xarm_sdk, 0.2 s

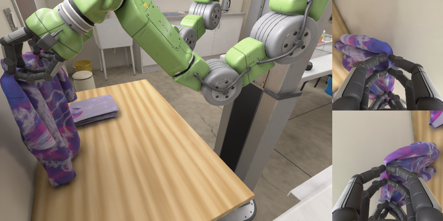R 639 -26 375, 81 -12 -58, -57 10 -81, 0, tips 18 -10 145, 18 5 142, -18 6 143, -18 -8 144. L 659 92 373, 80 -13 -58, 57 -10 81, 0, tips 18 9 145, 18 -7 143, -18 -7 143, -18 8 144. Base. Camera 493 528 518, -27 -78 -57, -95 32 1
right.set_servo_cartesian([638.8, -26.2, 374.6, -125.4, 0.5, -99.1])
right.set_gripper_position(0)
right.move_thumb(18.0, -10.3, 144.8)
right.move_index(18.4, 4.9, 142.4)
right.move_middle(-18.4, 6.0, 143.3)
right.move_ring(-18.4, -8.4, 144.0)
left.set_servo_cartesian([659.4, 92.4, 372.7, 125.6, -0.1, 80.4])
left.set_gripper_position(0)
left.move_thumb(18.3, 8.6, 144.6)
left.move_index(18.4, -6.8, 143.0)
left.move_middle(-18.4, -6.6, 143.4)
left.move_ring(-18.4, 7.9, 144.1)
base.move(0.0, 0.0, 0.0)

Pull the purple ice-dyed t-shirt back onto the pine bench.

right.set_servo_cartesian([619.0, -22.9, 358.1, -126.0, 0.5, -99.2])
right.move_thumb(18.3, 13.1, 131.4)
right.move_index(18.4, -23.4, 124.5)
right.move_middle(-18.4, -24.6, 123.3)
right.move_ring(-18.4, 22.8, 124.5)
left.set_servo_cartesian([638.9, 95.9, 356.8, 126.4, -0.2, 80.5])
left.move_thumb(18.2, -14.3, 131.4)
left.move_index(18.4, 23.1, 124.0)
left.move_middle(-18.4, 23.6, 124.4)
left.move_ring(-18.4, -23.5, 123.7)
base.move(0.0, -0.1, 0.0)
